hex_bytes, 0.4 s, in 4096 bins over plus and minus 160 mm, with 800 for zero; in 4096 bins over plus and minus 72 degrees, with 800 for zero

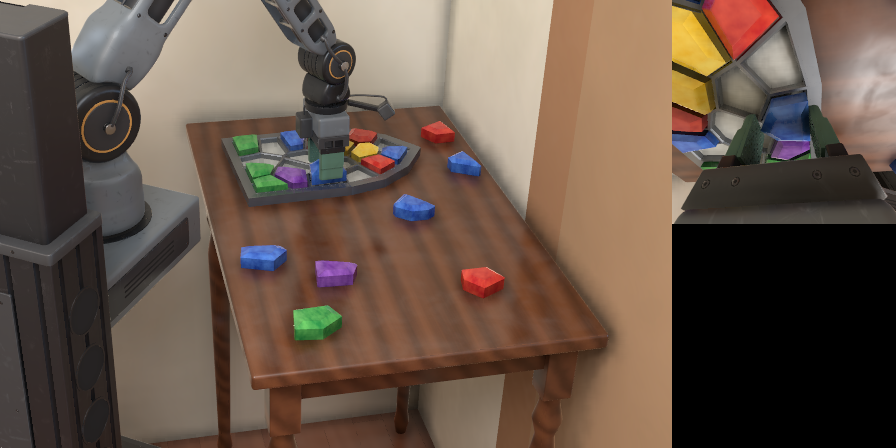R 5 859 1675, 1 100 0, 29 0 -96, 56. Base. Camera 1680, 1 50 86, 100 -3 0

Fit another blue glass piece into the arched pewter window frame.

8008008668008008007B2800800800
